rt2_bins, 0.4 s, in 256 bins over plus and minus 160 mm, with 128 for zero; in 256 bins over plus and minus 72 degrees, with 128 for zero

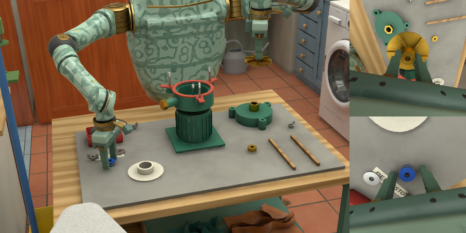R 569 -357 27, 0 1 -100, 87 -50 -1, 50. L 492 169 296, -1 0 -100, 92 -39 -1, 28. Base. Camera 1910 -436 836, -87 19 -45, 24 97 -4

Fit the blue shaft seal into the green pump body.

0 128 128 128 128 128 128 209 128 128 128 128 128 128 255 128 128 128
